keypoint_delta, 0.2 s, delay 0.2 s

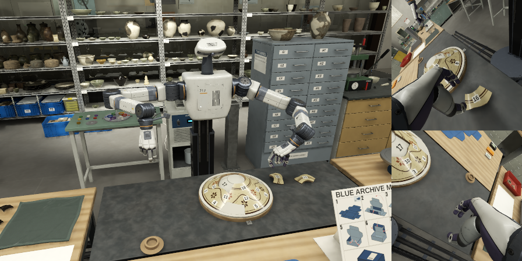R -225 636 1171, -7 94 34, 18 35 -92, 49, tips 15 15 124, 24 79 125, 6 79 125, -10 40 66, -22 39 59. L 426 742 1237, -1 100 1, 100 1 7, 51, tips 15 -14 124, 24 -79 125, 6 -80 126, -10 -41 66, -21 -39 59. Base. Camera 849, -1 40 92, 100 2 0

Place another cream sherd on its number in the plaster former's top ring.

R500500500501502495499499504t500500500i500500500m500500500r500500499l500500499 L505510503503499501512503503t500500500i500500500m500500500r500500500l500500500 B500500500
